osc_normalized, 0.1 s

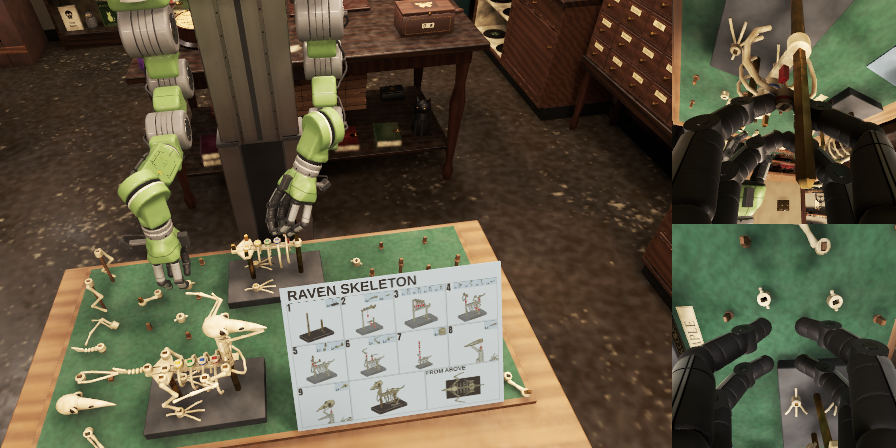R 484 -197 133, 0 0 -100, -100 1 0, 19, tips 18 -17 147, 18 17 147, -18 17 147, -18 -18 146. L 436 49 201, 27 -47 -84, 86 50 0, 10, tips 18 13 145, 18 -13 146, -18 -6 146, -18 4 146. Base. Camera 1264 102 979, -73 7 -69, 13 99 -4

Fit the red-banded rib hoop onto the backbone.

[0.000, 0.000, 0.000, 0.000, 0.000, 0.000, 0.71, 0.000, 0.000, 0.000, 0.000, 0.000, 0.000, 0.000, 0.000, 0.000, 0.000, 0.000, 0.000, 0.003, 0.000, -0.009, 0.000, 0.001, 0.028, 1.00, 0.000, 0.000, 0.000, 0.000, 0.000, 0.000, 0.000, 0.000, 0.000, 0.000, 0.000, 0.000, 0.000, 0.000, 0.000]
